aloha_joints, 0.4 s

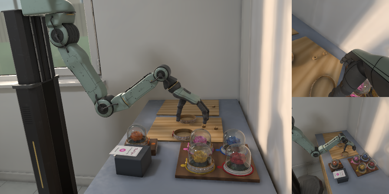R joints 4 21 104 1 -88 -1, 686 -19 104, 0 0 -100, 100 -5 0, 106, tips 20 -7 148, 27 119 150, 5 118 150, -16 119 145. Torso joints 640. Base. Camera 750 -1186 550, -22 94 -27, 97 21 -8
[0.066, 0.368, 1.814, 0.010, -1.534, -0.014, 0.92, 0.020, -0.007, 0.148, 0.027, 0.119, 0.150, 0.005, 0.118, 0.150, -0.016, 0.119, 0.145, 0.640, 0.000, 0.000, 0.000]

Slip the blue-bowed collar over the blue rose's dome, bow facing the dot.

[-0.208, 0.340, 1.800, -0.314, -1.565, 0.448, 0.92, 0.020, -0.007, 0.149, 0.027, 0.119, 0.150, 0.005, 0.118, 0.150, -0.016, 0.120, 0.145, 0.640, 0.000, 0.000, 0.000]
